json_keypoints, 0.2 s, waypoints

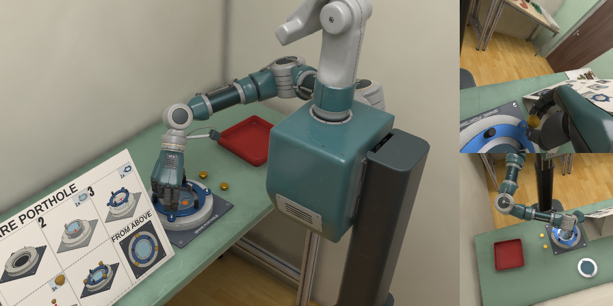R 436 40 93, 2 9 -100, -55 84 6, 19, tips 15 29 124, 23 63 125, 6 62 126, -10 43 56, -22 41 51. Base. Camera -365 871 1112, 48 -64 -60, -78 -62 3
{"arm": {"points": [433.4, 29.1, 212.5, 446.7, 23.4, 91.9, 425.6, 55.7, 94.2], "thumb": [15.3, 28.7, 124.3], "index": [23.3, 62.8, 125.4], "middle": [6.4, 61.7, 125.5], "ring": [-10.0, 43.1, 56.0], "little": [-21.7, 41.3, 50.9]}, "base": [0.0, 0.0, 0.000]}

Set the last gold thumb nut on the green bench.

{"arm": {"points": [421.2, -4.3, 221.5, 428.4, -7.6, 101.2, 422.1, 15.6, 102.6], "thumb": [16.3, 43.0, 120.2], "index": [22.3, 56.4, 123.6], "middle": [5.7, 53.5, 121.9], "ring": [-10.2, 43.4, 55.8], "little": [-21.1, 40.9, 51.5]}}
